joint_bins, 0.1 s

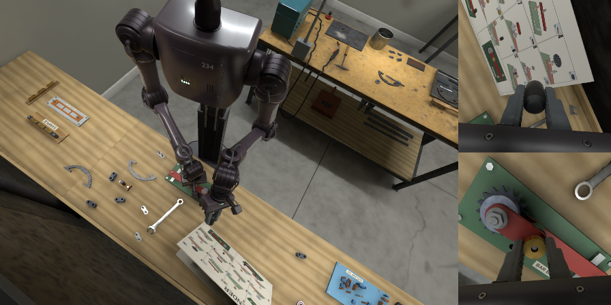R joints 1 0 -47 84 -5 -84 23, 328 52 881, 0 0 -100, 48 -88 0, 26. L joints -4 11 -16 124 23 -87 41, 490 187 1110, 52 0 -86, 61 -71 36, 23. Torso joints 944. Base. Camera 623 194 1967, -43 -3 -90, -30 95 11

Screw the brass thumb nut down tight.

127 126 126 127 150 128 152 38 128 128 128 128 128 128 128 35 128 128 128 128
